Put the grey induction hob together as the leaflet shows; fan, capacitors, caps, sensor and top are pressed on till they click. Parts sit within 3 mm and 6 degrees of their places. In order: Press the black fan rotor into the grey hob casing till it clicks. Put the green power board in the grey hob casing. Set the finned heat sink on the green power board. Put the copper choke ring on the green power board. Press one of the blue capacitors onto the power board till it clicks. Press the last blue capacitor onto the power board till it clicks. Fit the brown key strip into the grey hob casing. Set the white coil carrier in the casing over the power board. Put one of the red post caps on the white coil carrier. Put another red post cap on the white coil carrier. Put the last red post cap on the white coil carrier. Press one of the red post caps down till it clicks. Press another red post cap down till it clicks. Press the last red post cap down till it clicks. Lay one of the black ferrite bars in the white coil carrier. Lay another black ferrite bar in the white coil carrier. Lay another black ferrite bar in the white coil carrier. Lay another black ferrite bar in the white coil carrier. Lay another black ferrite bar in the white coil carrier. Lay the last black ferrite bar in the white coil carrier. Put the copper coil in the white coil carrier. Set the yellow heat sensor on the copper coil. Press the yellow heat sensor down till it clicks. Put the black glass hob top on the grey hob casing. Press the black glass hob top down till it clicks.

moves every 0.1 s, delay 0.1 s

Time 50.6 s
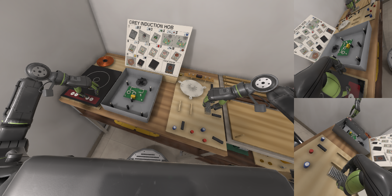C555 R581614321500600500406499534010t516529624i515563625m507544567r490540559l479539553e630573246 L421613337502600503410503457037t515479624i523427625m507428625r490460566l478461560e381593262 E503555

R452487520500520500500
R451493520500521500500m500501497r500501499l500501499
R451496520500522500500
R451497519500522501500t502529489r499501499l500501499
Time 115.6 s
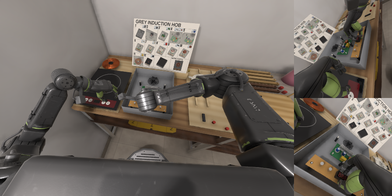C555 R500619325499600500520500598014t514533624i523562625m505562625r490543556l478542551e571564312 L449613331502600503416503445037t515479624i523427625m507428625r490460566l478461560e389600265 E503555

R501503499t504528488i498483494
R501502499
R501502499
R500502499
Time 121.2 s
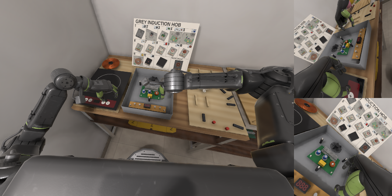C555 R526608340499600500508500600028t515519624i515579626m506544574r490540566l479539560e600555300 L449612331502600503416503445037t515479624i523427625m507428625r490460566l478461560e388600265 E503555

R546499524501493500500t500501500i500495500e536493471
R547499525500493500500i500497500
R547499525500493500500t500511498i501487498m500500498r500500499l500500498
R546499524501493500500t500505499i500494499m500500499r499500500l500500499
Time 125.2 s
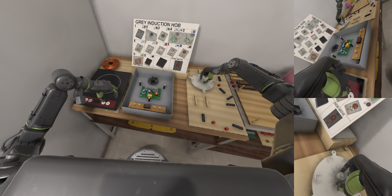C555 R603627383499600501467499595016t515525624i515569626m506543574r490540566l479539559e614564286 L449613331502600503416503445037t515479624i523427625m507428625r490460566l478461560e388600265 E503555

Ri500495500
Rt500504500i500494500
Rt500501499i500498499
Rt500506498i501493498m500500499r500500499l500500499
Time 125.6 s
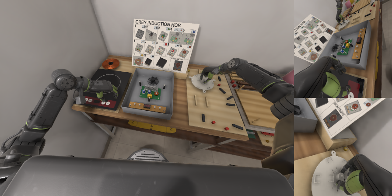C555 R603627383499600501467499595011t515528625i515565626m506543574r490540566l479539559e614564286 L449613331502600503416503445037t515479624i523427625m507428625r490460566l478461560e388600265 E503555

R500497499t500507498i501493498m500500497r500500497l500500498
R499488499t500509498i501491498l501500497
R499475499t501509498i501491498m500500497r500500497e504485498
R497462497t501511497i501490497m500500497r500500497l501501497
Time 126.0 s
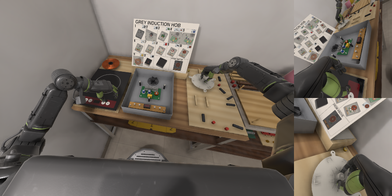C555 R603624383499600501467499595009t515529624i516564625m506544571r490540564l479539557e614563286 L449613331502600503416503445037t515479624i523427625m507428625r490460566l478461560e388600264 E503555

R493455493t501512497i501488497m500500497r500500497
R483459485t502514496i502487496m500500497r500500497l500500498
R472472478m500500497r500500497l500500498
R460486478
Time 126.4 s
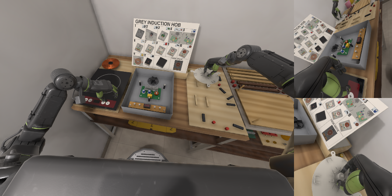C555 R596606377499600501467499595009t515530624i516563625m506544567r490540560l479539554e620553280 L449612331502600503416503445037t515479624i523427625m507428625r490460566l478461560e388600265 E503555

R453494482t501514496m500500497r500501497l500501498
R449498487
R448499491e493494511
R447499493m500501498r499501499l500501499
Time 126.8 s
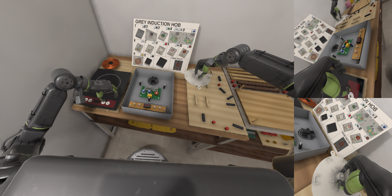C555 R578605372499600501467499595009t515530624i516563625m506544565r491541557l479540552e620552280 L449612331502600503416503445037t515479624i523427625m507428625r490460566l478461560e388600265 E503555

R448498493
R448498494
R448499495t502514496r500501499l500501499
R448499495e478497524
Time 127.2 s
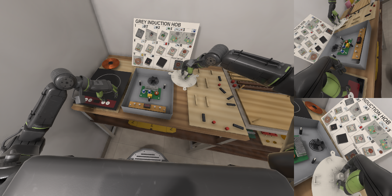C555 R556605370500600501467499595009t515530624i516563625m506545563r490542557l478541551e615551287 L449612331502600503416503445037t515479624i523427625m507428625r490460566l478461560e388600265 E503555

R448499495
R448499495
R448501495
R449503495
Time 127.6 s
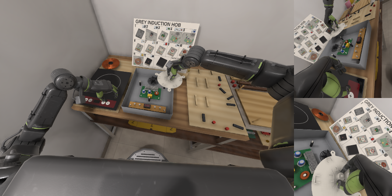C555 R530606368500600501467499595009t515530624i516563625m506545563r490542556l478542551e601551300 L449613331502600503416503445037t515479624i523427625m507428625r490460566l478461560e388600265 E503555

R450506495e467502521
R453511495
R459517495
R474521496
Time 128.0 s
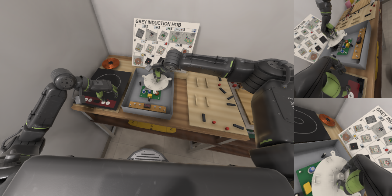C555 R512610366500600500467500595009t515530624i516563625m506545563r490542556l478542551e591552306 L449612331502600503416503445037t515479624i523427625m507428625r490460566l478461560e388600265 E503555

R490521498
R499512499501499501500
hold
hold
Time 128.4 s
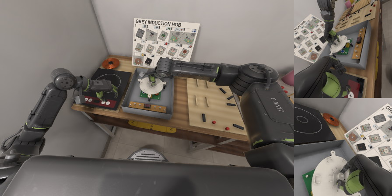C555 R507617366499600501467499594009t516530624i516563625m506545563r490542556l478542551e585557309 L449612331502600503417503445037t515479624i523427625m507428625r490460566l478461560e388600265 E503555

R500499499
R500499499500501500500
R502500498500502500500
R503501498501502501500
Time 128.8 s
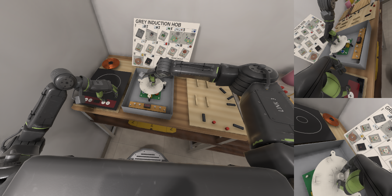C555 R507617366499600501468499595009t516530624i516563625m506545563r490542556l478542551e585557309 L449612331502600503416503445037t515479624i523427625m507428625r490460566l478461560e388600265 E503555

R503503498501502501500
R502504499
R501504499
R501503499
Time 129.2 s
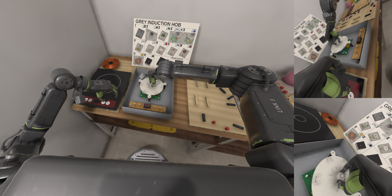C555 R508619366498600502470498595009t516530624i516563625m506545563r490542556l478542551e585559308 L449612331502600503416503445037t515479624i523427625m507428625r490460566l478461560e388600265 E503555

R501503499
R501504499
R500503498
R500502498
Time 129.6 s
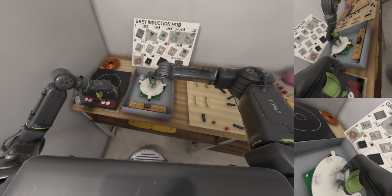C555 R508621366499600502470498595009t516530624i516563625m506545563r490542556l478542551e585560308 L449612331502600503416503445037t515479624i523427625m507428625r490460566l478461560e388600265 E503555

R501501499
R501501499
R501501499
R501502499
R501499499
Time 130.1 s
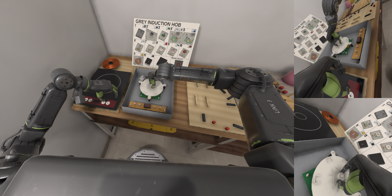C555 R508622366498600502470498595009t516530624i516563625m506545563r490542556l478542551e585561308 L449612331502600503416503445037t515479624i523427625m507428625r490460566l478461560e388600265 E503555

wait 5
Rt502510498i501491498
Rt500503499i500497499
Rt500499500i500501500
R501499499t500496500i500503500
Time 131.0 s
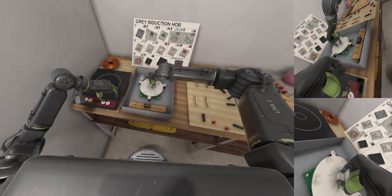C555 R508622366498600502470498595010t515529624i515565625m506545563r490542556l478542551e585561308 L449612331502600503416503445037t515479624i523427625m507428625r490460566l478461560e388600265 E503555

Rt500494500i500505500m500500501
Rt500493500i500506500m500499505r500498503l500499501
Rt500496500i500504500m500500506r500498506l501498505
Rm500500506r500499505l500498504
Rm500500506r500500503l501498506
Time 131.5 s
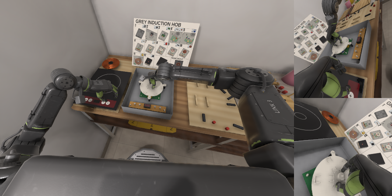C555 R508622366498600502470498595019t515523624i515571625m506544567r490541558l478541552e585561308 L449612331502600503416503445037t515479624i523427625m507428625r490460566l478461560e388600265 E503555

Rm500499505r500500502
R501496499m500500502r500500502l501499504
R501486498m500500502r500500502
R505476496r500500502
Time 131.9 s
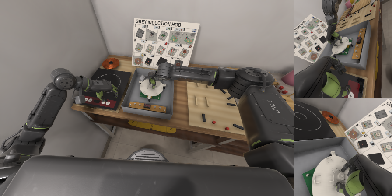C555 R508621366499600502470498595020t515523624i516571625m507544573r490540563l479539558e585560308 L449612331502600503416503445037t515479624i523427625m507428625r490460566l478461560e388600265 E503555

R518472488r500500502
R532474478r500500502
R541481471e542487477
R545487469e543489472
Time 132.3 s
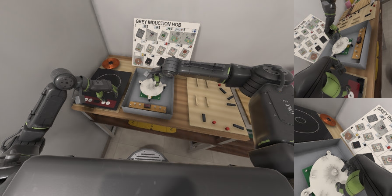C555 R517610359498600502470497595020t515523624i516571625m507544574r490540565l479539559e598554302 L449612331502600503417503445037t515479624i523427625m507428625r490460566l478461560e389600265 E503555

R546493468
R546497468499499499500
R546499467
R546499467
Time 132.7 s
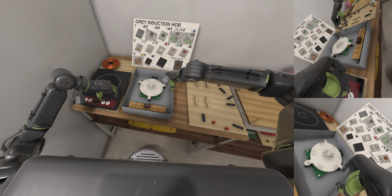C555 R534608348499600502469497595020t515523624i516571625m507544574r490540566l479539559e612553291 L449612331502600503416503445037t515479624i523427625m507428625r490460566l478461560e388600265 E503555

R546499468
R546500468
R545500468
R545500468
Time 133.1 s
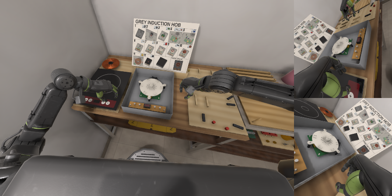C555 R556608332499600502469498595020t515523624i516571625m507544574r490540566l479539559e629552262 L449612331502600503416503445037t515479624i523427625m507428625r490460566l478461560e388600265 E503555

R545499468499499500500
R546499467
R545499468
R545500468e498498437
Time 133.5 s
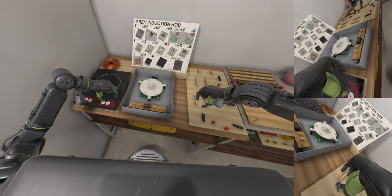C555 R575608319499600502468498595020t515523624i516571625m507544574r490540566l479539559e634551234 L449612331502600503416503445037t515479624i523427625m507428625r490460566l478461560e388600266 E503555

R545502468e494499440
R545504468e490499444
R544508469500499499500e487499451
R542516471e486498461
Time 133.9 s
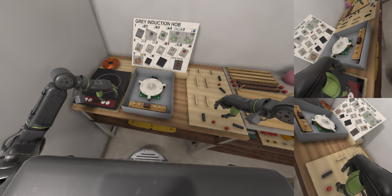C554 R595610306498600502468498595020t515523624i516571625m507544574r490540566l479539559e629550210 L449612331502600503416503445037t515479624i523427625m507428625r490460566l478461560e388600266 E503555

R536527475e490499474
R527534480499500499500
R515533489
R506526496
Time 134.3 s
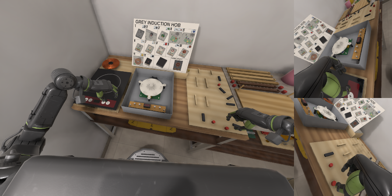C554 R608620297499600502468498595020t515523624i516571625m507544574r490540566l479539559e626550203 L449612331502600503416503445037t515479624i523427625m507428625r490460566l478461560e388600266 E503555

R501514499
hold
hold
Ri500499500
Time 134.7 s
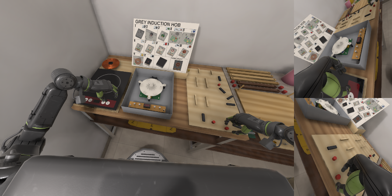C555 R610628295499600501468499595020t515523624i516571625m507544574r490540566l479539559e627549204 L449612331502600503416503445037t515479624i523427625m507428625r490460566l478461560e388600266 E503555

R498501501t500502500i500497499
R498504503t500506499i500493498m500500498r500500499l500501499
R499506502t500501500i500498500m499500500r500500501l500501500
R499506501t500505499i500495499m500500499r500500499l500500499
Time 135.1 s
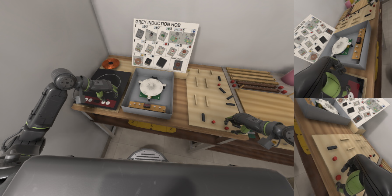C554 R609629296499600501468499595014t515526624i516567624m507544573r490540565l479539559e628549206 L449612331502600503416503445037t515479624i523427625m507428625r490460566l478461560e388600266 E503555

R499505500t499500501i499502501m500500501r500500501l500500501
R499505499t500503500i500498500r500500499
R499503499t500497501i500503501r500500501
Rt500499500i500501500
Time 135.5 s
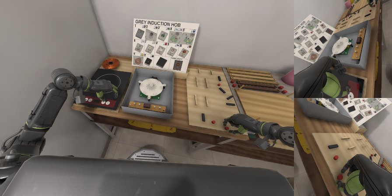C554 R609632296499600501468499595013t515527624i515567625m506543574r490540565l479539560e628549207 L449612331502600503416503445037t515479624i523427625m507428625r490460566l478461560e388600266 E503555

hold
R500499500
hold
hold
Rt500504500i500497500
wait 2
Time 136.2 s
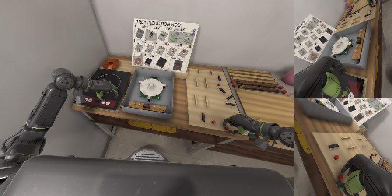C554 R609632296500600501468499595013t515528624i515567625m506544574r490540566l479539560e628549207 L449612331502600503416503445037t515479624i523427625m507428625r490460566l478461560e388600266 E503555

Rt500504500i500497500
Ri500497500
Rt500503500i500497500
Rt500503500i500497500
Rt500503500i500497500
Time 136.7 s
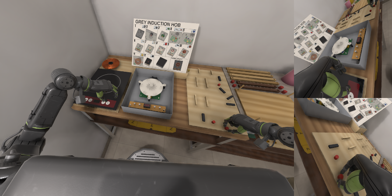C554 R609632296500600501468499595006t515532624i516563625m506544574r490540566l479539560e628549207 L449612331502600503416503445037t515479624i523427625m507428625r490460566l478461560e388600266 E503555

Rt500503500i500496500
Rt500502499i500498499
Rt500507498i501493498m500500498r500500498l500500498
R499500500t501513496i502488496m500500497r500500497l501500497
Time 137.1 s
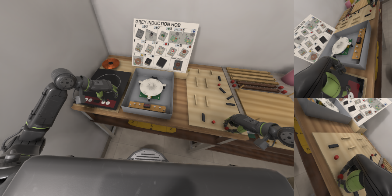C554 R609632296500600501468499595004t515533624i515561625m506544574r490540566l479539560e628549207 L449612331502600503416503445037t515479624i523427625m507428625r490460566l478461560e388600266 E503555

R499498500t501513496i502488496
R499487500t501514496i502487496m500500497r500500497l501501497
R498475501m500500497r500500497e496503489
R489465507m500500497l500500498
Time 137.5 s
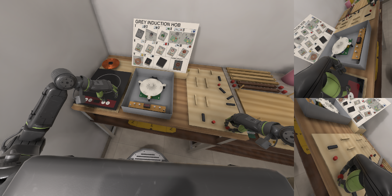C554 R609628296500600501468499595002t515535624i516560625m507544570r490540562l479540556e628549206 L449612331502600503416503445037t515479624i523427625m507428625r490460566l478461560e388600266 E503555

R479461513m500500497r500500497l500500498
R469467521
R461477527t502513496m500500497r500501497l500501498
R456486530
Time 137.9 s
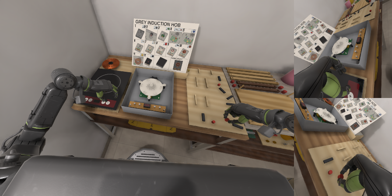C554 R597613305500600501468499595002t515535624i516560625m507544567r490540559l479540554e630550212 L449612331502600503416503445037t515479624i523427625m507428625r490460566l478461560e388600266 E503555

R455492530m500500497r500501498l500501498
R454496530
R454498529m500501498r499501498l500501498
R454499529
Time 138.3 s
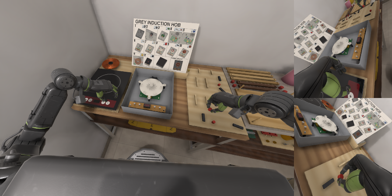C555 R577611317500600500467500595002t515535624i516560625m507544564r490541557l478541552e634551236 L449612331502600503416503445037t515479624i523427625m507428625r490460566l478461560e388600266 E503555

R454499530
R455499529e488500564
R454499529501499501500
R455498529
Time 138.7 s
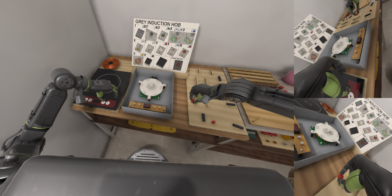C555 R558611330500600501467499594003t515535624i516560625m507545563r490542556l478542551e629551263 L449612331502600503416503445037t515479624i523427625m507428625r490460566l478461560e388600266 E503555

R454499529
R455499528500500500500
R455499528e466500548
R454498529e462499545
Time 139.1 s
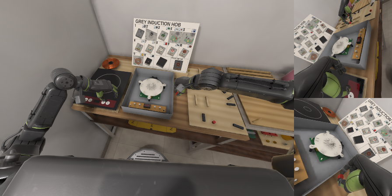C555 R538611343499600500467500594003t515535624i516560625m507545563r490542556l478542551e616553286 L449612331502600503417503445037t515479624i523427625m507428625r490460566l478461560e388600265 E503555

R455499529e460502540
R455499529e458503536
R456499529e457503532
R456499528e456501528
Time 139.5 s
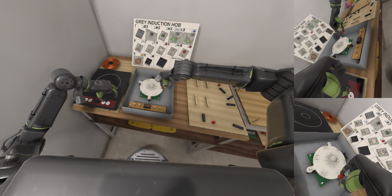C555 R521611355500600500467500594003t515535624i516560625m507545563r490542556l478542551e603553299 L449612331502600503416503445037t515479624i523427625m507428625r490460566l478461560e388600265 E503555

R456499528
R456500529
R456502529
R457504528
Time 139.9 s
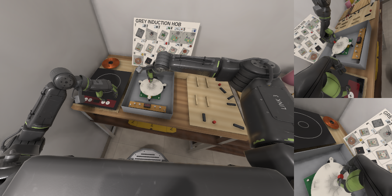C555 R499611369500600500467500594003t515535624i516560625m507545563r490542556l478542551e577554312 L449612331502600503417503445037t515479624i523427625m507428625r490460566l478461560e388600265 E503555

R461507525e450505510
R473513518
R486516510
R497512503
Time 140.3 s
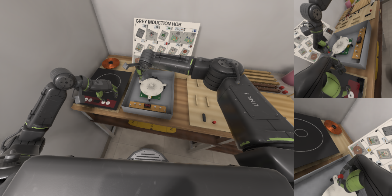C555 R487616377500600500467500594003t515535624i516560625m507545563r490542556l478542551e561558314 L449612331502600503417503445037t515479624i523427625m507428625r490460566l478461560e389600265 E503555

hold
R502499499
hold
hold
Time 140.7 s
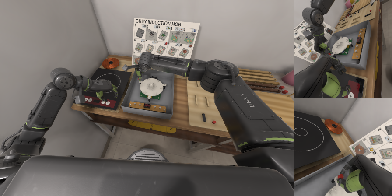C555 R486617378499600500467499594003t515535624i516560625m507545563r490542556l478542551e560558314 L449612331502600503416503445037t515479624i523427625m507428625r490460566l478461560e389600265 E503555

hold
R502499499
R503499499
hold
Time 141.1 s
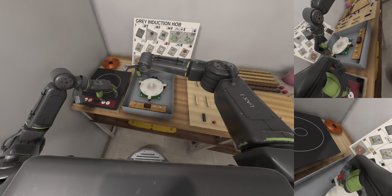C555 R487617378499600501467499594003t515535624i516560625m507545563r490542556l478542551e561558314 L449612331502600503417503445037t515479624i523427625m507428625r490460566l478461560e389600265 E503555

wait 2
R501499498
R502501497499500500500
R503503497
R502503498
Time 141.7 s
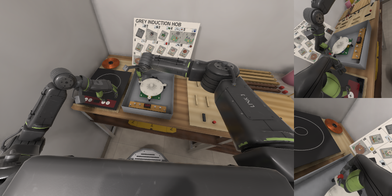C555 R487618377499600500467500594003t515535624i516560625m507545563r490542556l478542551e561558314 L449612331502600503416503445037t515479624i523427625m507428625r490460566l478461560e389600265 E503555

R501503499
R501504499
R501504499
R501503499
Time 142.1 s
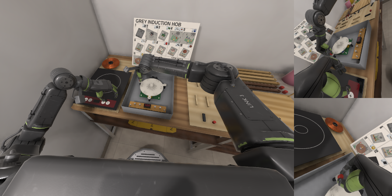C555 R487620377499600500467500594003t515535624i516560625m507545563r490542556l478542551e561560314 L449612331502600503416503445037t515479624i523427625m507428625r490460566l478461560e389600265 E503555

R501502498
R501501498
R501501499
R501502499
R501499499
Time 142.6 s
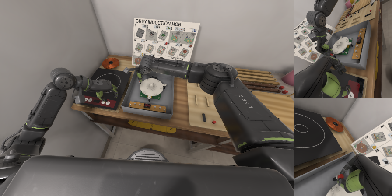C555 R487621377499600500467500594003t515535624i516560625m507545563r490542556l478542551e561561314 L449612331502600503416503445037t515479624i523427625m507428625r490460566l478461560e389600265 E503555

hold
hold
hold
hold
hold
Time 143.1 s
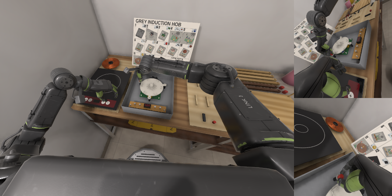C555 R487621377499600500467500594003t515535624i516560625m507545563r490542556l478542551e561561314 L449612331502600503416503445037t515479624i523427625m507428625r490460566l478461560e389600265 E503555

Rt503512496i502489496m500500499r500501500
Rt501505498i501495498
Rt500499500i500501500m500500501r500499500
Rt499497500i499503500m500500501r500499500
Rt499496500i499504500
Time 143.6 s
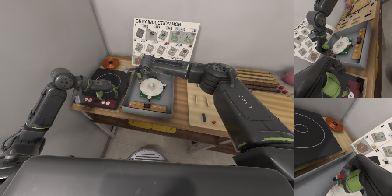C555 R487621377499600500467500594005t515533624i516562625m507545564r490541556l478542551e561561314 L449612331502600503416503445037t515479624i523427625m507428625r490460566l478461560e389600265 E503555

Rt500493500i500506500m500499503r500500503l500499501
R501498499i500504500r500499503l501498505
Rt500496500i500502500m500497505r500499507l500498504
Rt500499500m499499507l501497504
